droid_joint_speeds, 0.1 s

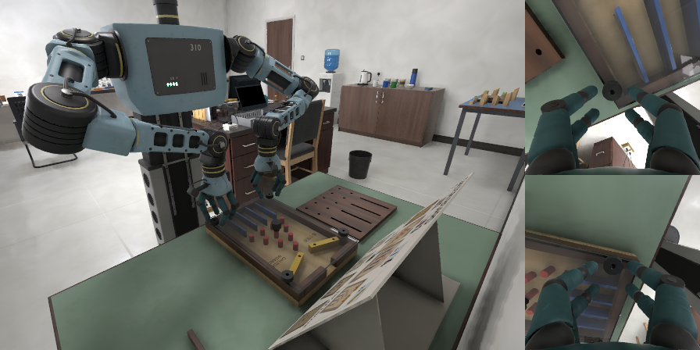R joints 70 26 -111 115 59 -73 -97, 301 -47 844, 1 0 -100, -97 -24 0, 38, tips 18 -27 131, 19 27 131, -19 26 131, -19 -26 131. L joints 40 54 -84 128 46 -81 137, 287 160 843, 0 0 -100, -48 -88 0, 39, tips 19 27 131, 19 -28 132, -19 -27 131, -19 27 131. Torso joints 781. Base. Camera 859 -374 1256, -68 61 -41, 67 74 -2

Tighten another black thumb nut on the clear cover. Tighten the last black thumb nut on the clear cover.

[-0.04, 0.00, 0.04, -0.02, 0.00, -0.02, 0.18, 0.68, 0.000, 0.036, 0.000, 0.000, -0.024, 0.000, 0.000, -0.026, 0.000, 0.000, 0.026, 0.000, 0.08, 0.02, -0.09, 0.00, -0.02, 0.04, -0.48, 0.67, 0.000, -0.038, 0.000, 0.000, 0.037, -0.005, 0.000, 0.027, -0.002, 0.000, -0.021, 0.000, 0.000, 0.000, 0.000, 0.00]
